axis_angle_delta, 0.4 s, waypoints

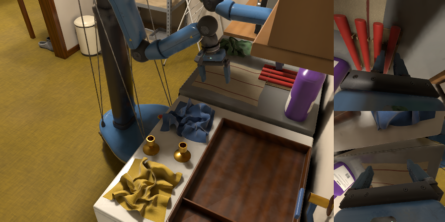R 517 -183 946, 26 0 -97, -97 1 -26, 94. L 732 136 892, 26 0 -97, 2 100 0, 27. Base. Camera 757 -1108 1610, -33 66 -67, 89 45 0

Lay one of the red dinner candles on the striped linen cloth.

right position: 0.0 0.0 0.0
left position: 0.1 0.0 -1.8
base: 0.0 0.0 0.0
